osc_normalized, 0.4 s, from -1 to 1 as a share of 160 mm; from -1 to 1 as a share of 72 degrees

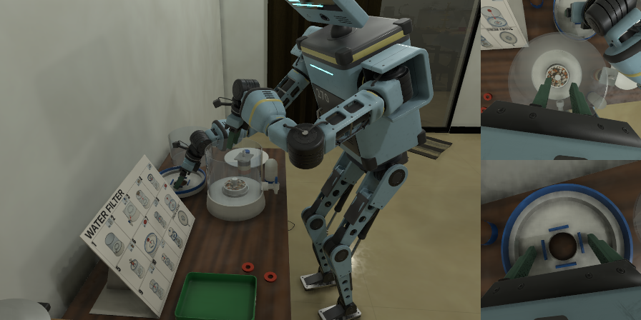R 673 -188 31, 47 -17 -87, -35 -94 0, 100. L 482 10 262, 21 -19 -96, -62 -79 2, 36. Base. Camera 720 1090 761, -21 -86 -46, -97 25 -3

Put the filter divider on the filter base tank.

[0.000, 0.000, -0.002, 0.000, 0.000, 0.000, -0.09, 0.000, 0.000, 0.000, 0.000, 0.000, 0.000, 0.35, 0.000, 0.000, 0.000]
